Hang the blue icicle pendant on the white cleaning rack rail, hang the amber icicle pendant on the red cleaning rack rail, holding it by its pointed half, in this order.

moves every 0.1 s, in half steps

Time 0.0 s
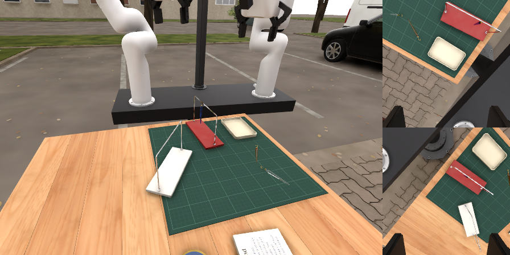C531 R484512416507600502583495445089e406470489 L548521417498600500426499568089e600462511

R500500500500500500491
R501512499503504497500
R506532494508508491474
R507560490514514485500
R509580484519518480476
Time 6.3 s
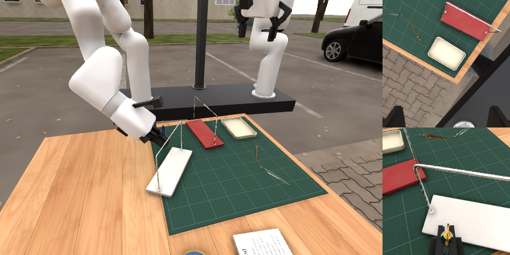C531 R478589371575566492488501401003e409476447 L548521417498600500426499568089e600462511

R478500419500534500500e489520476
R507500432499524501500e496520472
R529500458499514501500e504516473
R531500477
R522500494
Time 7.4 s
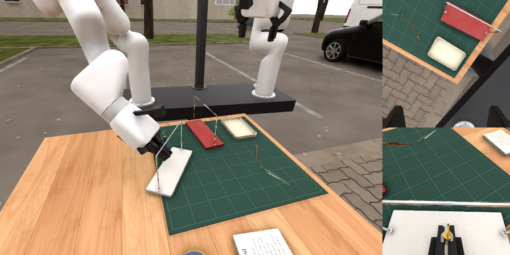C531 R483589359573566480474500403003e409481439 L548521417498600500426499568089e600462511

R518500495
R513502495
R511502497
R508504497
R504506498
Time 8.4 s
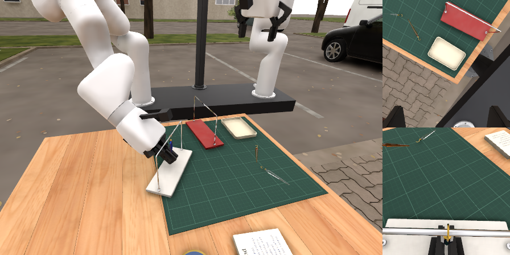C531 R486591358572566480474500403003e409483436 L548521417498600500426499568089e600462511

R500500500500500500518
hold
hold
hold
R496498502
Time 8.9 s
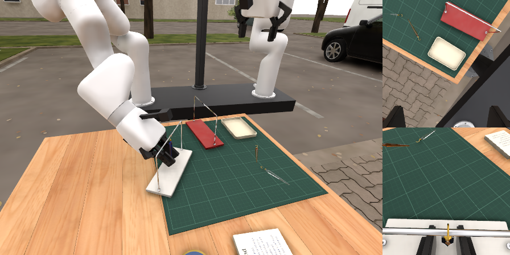C531 R486591358572566480474500403024e409483436 L548521417498600500426499568089e600462511

R476496508
R454488514500500500528e497478533
R430468519e504460556
R424444522500498500540e518446575
R421430522500500500529e530444581
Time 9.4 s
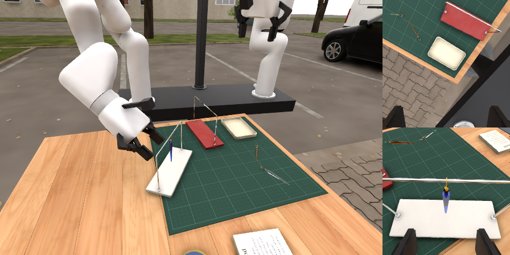C531 R473583361572566480474499404076e409477446 L548521417498600500426499568089e600462511

R430432522501498499522e537450574
R448444517
R464460512501498499500
R483480506
R493492502
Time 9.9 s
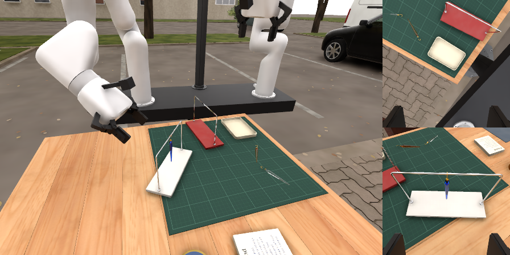C531 R463573364572566480474500403089e417468458 L548521417498600500426499568089e600462511

hold
hold
hold
L501512490501516499493
L501528482500534497481
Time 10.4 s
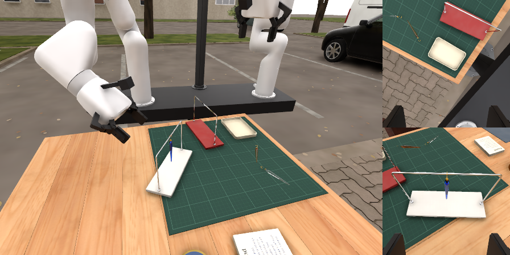C531 R463573364573566481474500403089e416468458 L548522416498600500431499572084e600462510

L503548470500554494500
L505556466500566494480
L505558457500574494500
L506564456501574493484
L505562457500576494500
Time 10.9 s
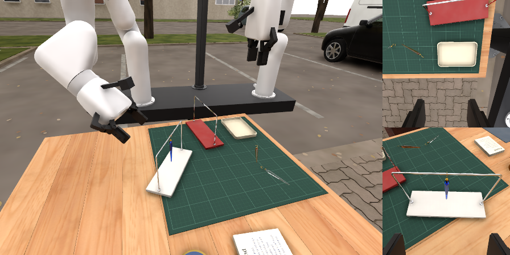C531 R463573364573566481474500403089e416468458 L549536407504600500479501598046e596462502

L505564457500576494488
L506564456498578493500
L505564457497576494492
L505562457497576494500
L505562457496576496495
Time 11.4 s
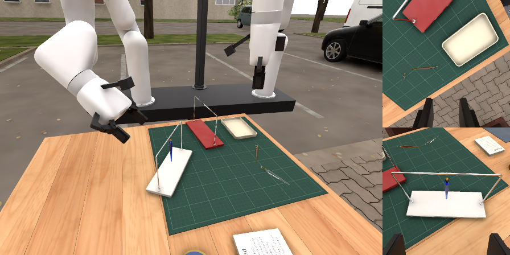C531 R463573364573566481474500403089e416468458 L551551396508600496542500591028e593464493

L503562456496576496500
L503562456493578496500
L505562457493576496500
L503564459493578496500
L503562456493576499500
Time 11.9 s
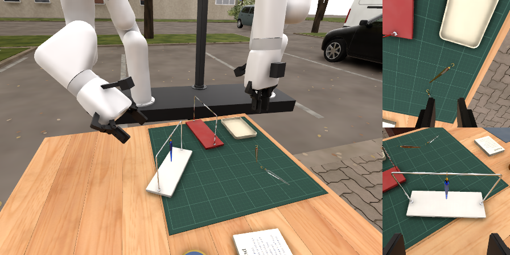C531 R463573364573566481474500403089e416468458 L552566386506599488588501548026e590467485

L503562456493574499500
L503560456493576499500
L503562459493576499500
L503556462492570500500
L502550466493560502500
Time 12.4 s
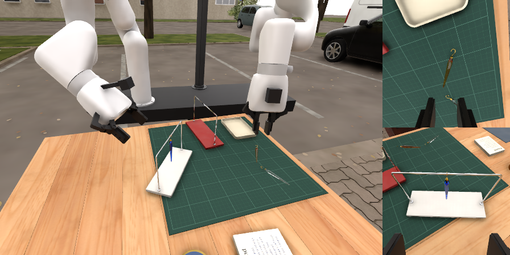C531 R463573364573566481474500403089e416468458 L553580376498598481600500490026e591472475

L499538475494546500500
L501526482497532500500
L501512490497518500500
hold
hold
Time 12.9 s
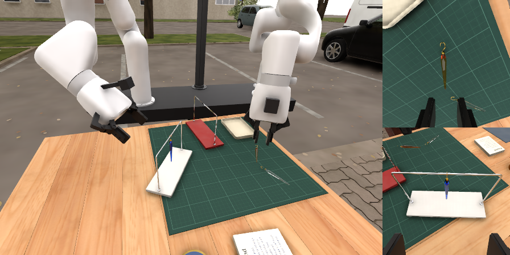C531 R463573364573566481474500403089e416468458 L553584373494598480596500471026e592475469

hold
hold
L497524494500496500500
L494548492500494500500
R500500500 L496566493
L497556492500496500500
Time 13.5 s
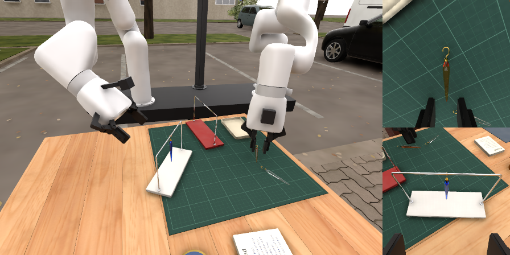C531 R463573364573566481474500403089e416468458 L552593372495598480596500473026e591478465

L498544493
L499538501500498500500
L500520500
hold
L500504500500500500493
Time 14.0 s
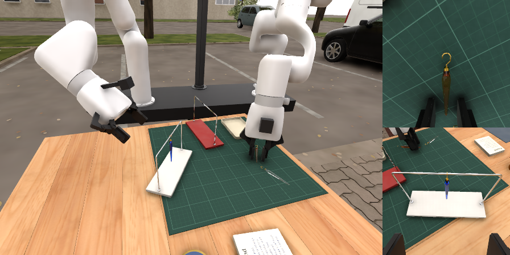C531 R463573364573566481474500403089e416468458 L552599371495598480597500475026e590481462

L501504501500500500490
L501504501500500500490
L501504501500500500483
hold
hold
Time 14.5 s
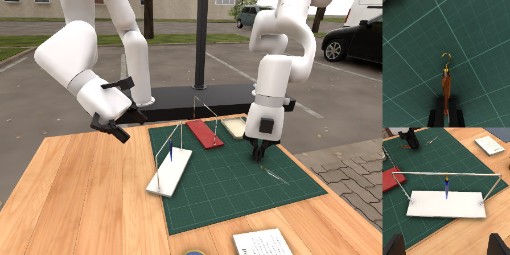C531 R463573364573566481474500403089e416468458 L552599371495598480597500474005e590481462

hold
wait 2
L500486500503492503500
L500466500506484506500
L499440499507472510500
L497426500510466512500
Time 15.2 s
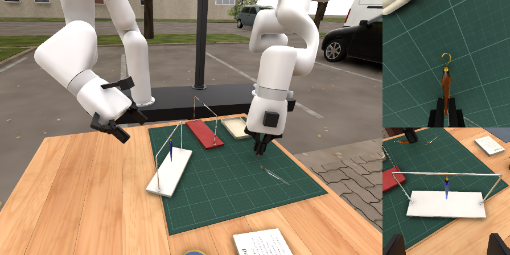C531 R463573364573566481474500403089e416468458 L552592371493598483599505487005e591479464

L497426503513462512500
L500424500513462512500
L493430502513462512500
L489436503513462512500
L486444506513460512500
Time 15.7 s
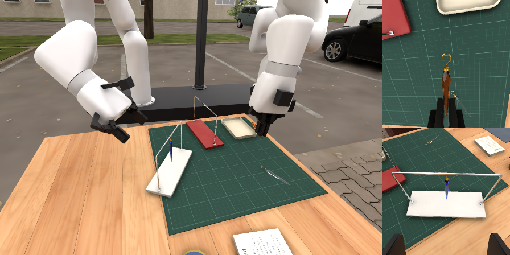C531 R463573364573566481474500403089e416468458 L550575372487599489597515519005e593475470

L486448506513460512500
L482454508513462512500
L479458508512462514500
L478462509513460515500
L475464509512460514500
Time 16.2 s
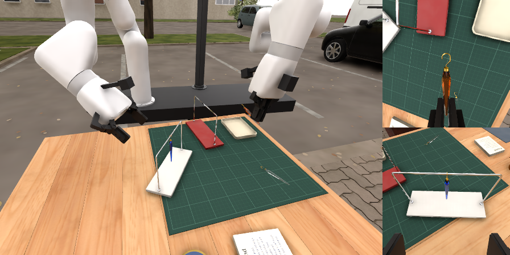C531 R463573364573566481474500403089e416468458 L546565374478597493583522552005e593472473

L475466509513462512500
L472470512513462512500
L473468511512460514500
L473468511512462514500
L473470511513462512500
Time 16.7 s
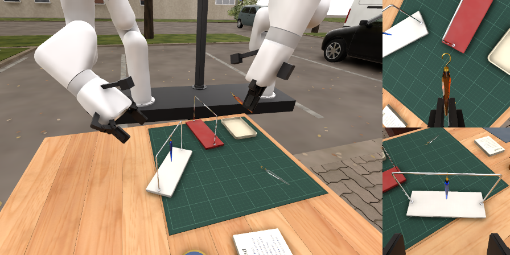C531 R463573364573566481474500403089e416468458 L540557377470595495560523577005e593471476

L473470511513462512500
L472466509512460514500
L473470511512460514500
L473476511510462515500
L473476511509462514500
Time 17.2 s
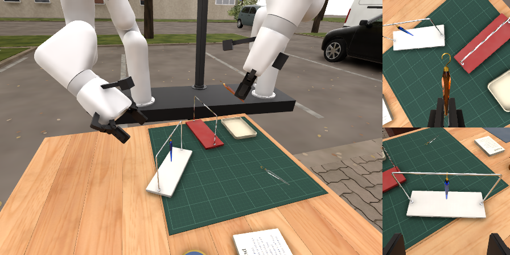C531 R463573364573566481474500403089e416468458 L533550379461592492529520594005e593469480

L472476509506460514500
L472480509506460514500
L473482511503460514500
L475486509502460513500
L473488511502458513500
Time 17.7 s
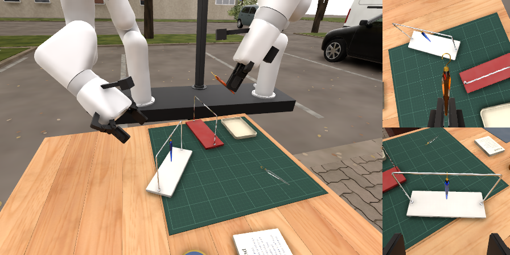C531 R463573364573566481474500403089e416468458 L527546381456588482495518598005e593467486

L473490508499458513500
L476494508499458513500
L473496508496460513500
L473500508495460511500
L475500509492458512500
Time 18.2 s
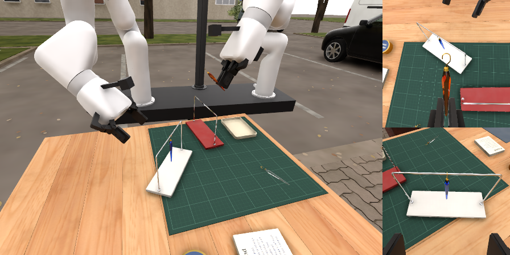C531 R463573364573566481474500403089e416468458 L520544383456582465460517590005e592465492

L476502508492458509500
L478506509492458509500
L478506506489462509500
L480510506489464509500
L478512506489466509500e480502501
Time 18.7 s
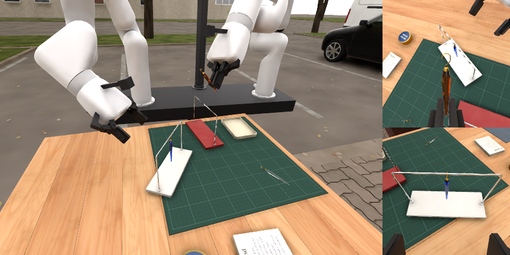C531 R463573364573566481474500403089e416468458 L515546384465576445433520571005e590465494

L480512506490466507500e473504502
L480512509492468506500e466504507
L483514506490466504500e462506511
L483516506489464506500
L480518506485462505500
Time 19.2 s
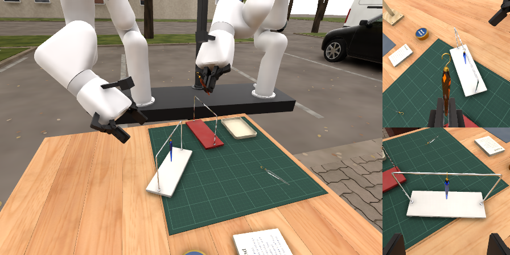C531 R463573364573566481474500403089e416468458 L511549386478569431415521548005e582466495

L482518505485460505500
L482522508483460503500
L482522508483458503500
L480524509482458502500
L479524510482458502500
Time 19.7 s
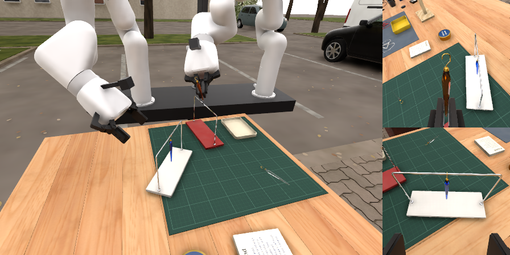C531 R463573364573566481474500403089e416468458 L506554387501558419404523515005e571469498

L481528512482460502500
L482528510482460502500
L482530510483458500500
L481528512483460500500
L481528512483460500500
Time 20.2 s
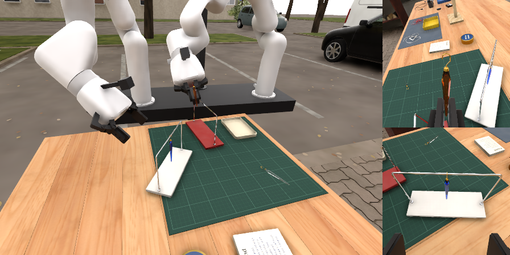C531 R463573364573566481474500403089e416468458 L502560389527546416404521480005e555478501

L482530510482460502500
L482530510482458502500
L483530512483460503500
L486532512483460503500
L489534512482460502500
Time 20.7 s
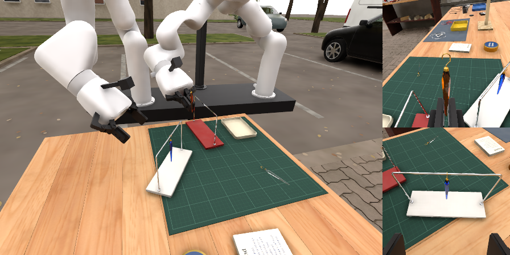C531 R463573364573566481474500403089e416468458 L498567392553535423416513448005e540495500

L495540511483460500500
L500540511483462500500
L504530507489474500500
L502516504494488500500
hold
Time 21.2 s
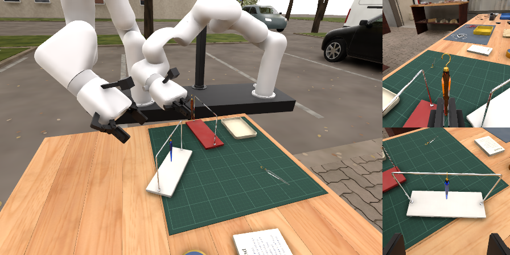C531 R463573364573566481474500403089e416468458 L498574394569528433429507430005e532513495

hold
hold
hold
L516522504496488502500
L531544508490478502500
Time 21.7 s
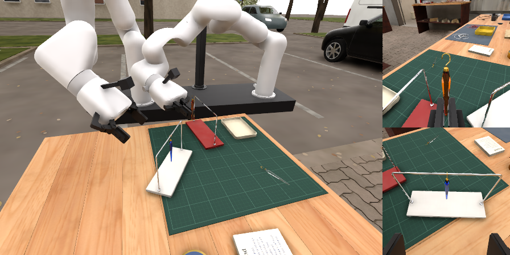C531 R463573364573566481474500403089e416468458 L499575394571528435432505427005e532514495

L548564507489476500500
L550558506492480500500
L540544505494486500500
L533536503497488500500
L518524504
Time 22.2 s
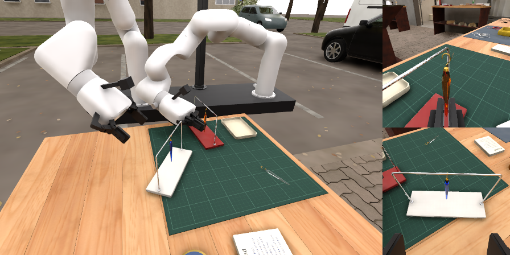C531 R463573364573566481474500403089e416468458 L509588395580524444443501418005e530522492

L504506501499498501500
hold
hold
hold
L509500503
L516500507
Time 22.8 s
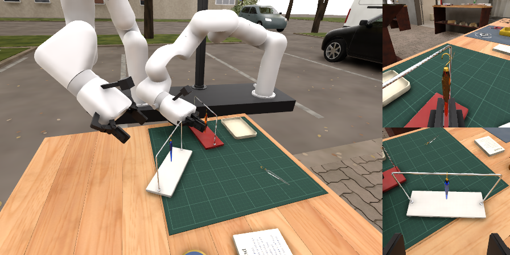C531 R463573364573566481474500403089e416468458 L509588396580525445443500418005e530522492

L520500508
L516500507
L513500507
L509502505
L506502503
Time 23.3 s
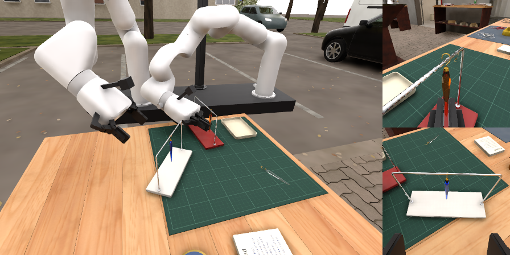C531 R463573364573566481474500403089e416468458 L513588397579525444443500418005e531518494

L506506500
L503508500
L500508500
L500506500
hold
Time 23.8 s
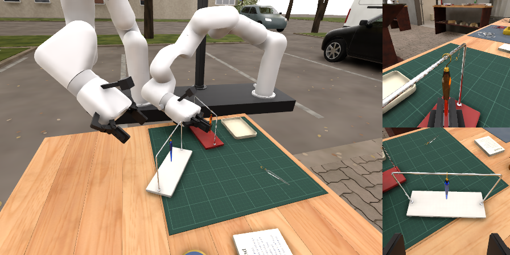C531 R463573364573566481474500403089e416468458 L514589397580524445443500418005e530519494

hold
L500502500500500500518
hold
hold
hold
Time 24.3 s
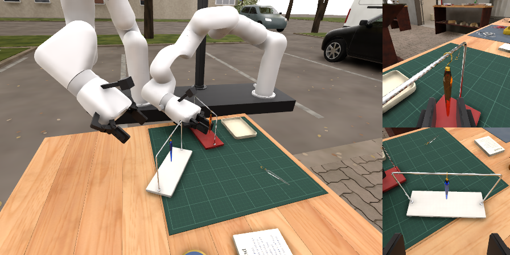C531 R463573364573566481474500403089e416468458 L514590397580524445443500418024e530519494

L489498503
L471496511
L451484517500500500514
L441464516
L445436509500500500537
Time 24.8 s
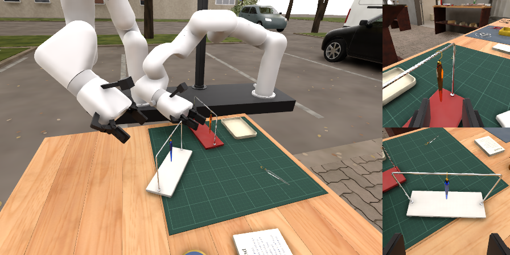C531 R463573364573566481474500403089e416468458 L505585400579525445443500418041e530523494

L453412500
L466402495500500500534
L473408494
L479424496500498500516
L484446496
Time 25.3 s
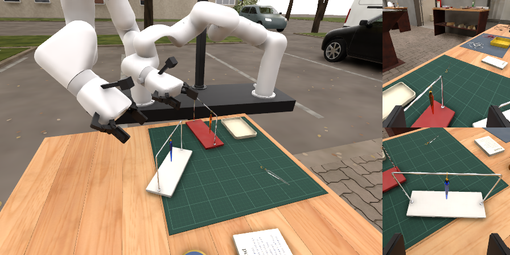C531 R463573364573566481474500403089e416468458 L497565399579525445443500418089e531521492

L490466496
L496486499499500499500
hold
hold
hold
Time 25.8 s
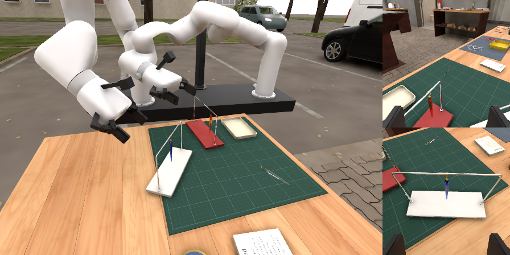C531 R463573364573566481474500403089e416468458 L496562399580525445443500418089e531522491

hold
hold
hold
hold
hold
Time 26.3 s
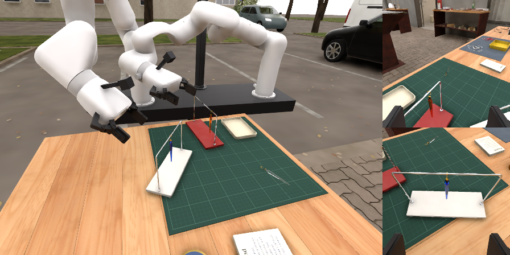C531 R463573364573566481474500403089e416468458 L496562399580524445443500418089e531522491

hold
hold
hold
hold
hold
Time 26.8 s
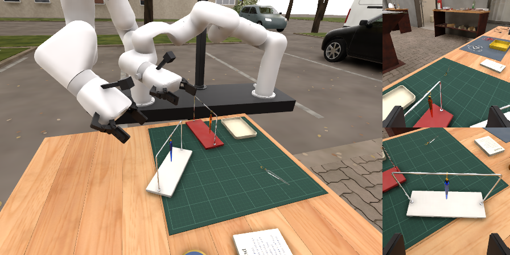C531 R463573364573566481474500403089e416468458 L496562399580524445443500418089e531522491

done
